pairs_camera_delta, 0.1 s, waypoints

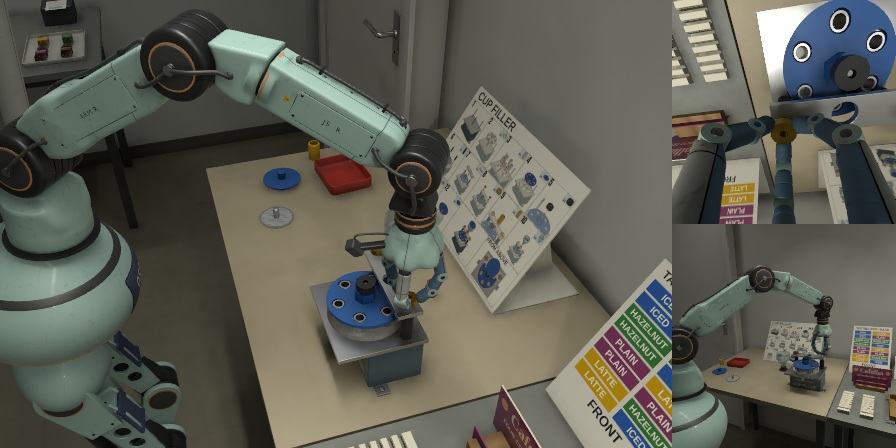R 116 115 1033, 2 78 62, 36 -58 73, 21, tips 0 -19 145, 16 9 146, -16 9 146. Base. Camera 1727, -2 -78 -62

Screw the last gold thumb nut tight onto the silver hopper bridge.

position x=+0 y=+3 z=+2 rotation rx=-0.4 ry=-18.3 rz=-14.5 grip=-14 thumb thumb_x=+0 thumb_y=+15 thumb_z=-7 index index_x=-19 index_y=-11 index_z=-11 middle middle_x=+18 middle_y=-11 middle_z=-10 | base forward=+0 left=+0 turn_left=+0.0
